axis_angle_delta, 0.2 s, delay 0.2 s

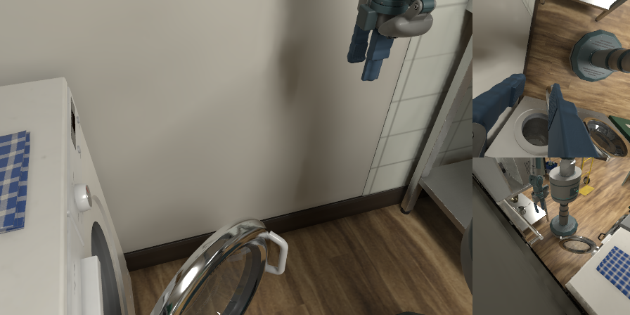R 143 -442 904, 0 -2 -100, 3 100 -2, 46. Camera 592 154 1332, -21 -70 -68, -96 29 0

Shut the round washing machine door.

position: 5.6 3.8 -5.9; rotation: -0.47 -0.27 -0.84 11.0; gripper: 0.0
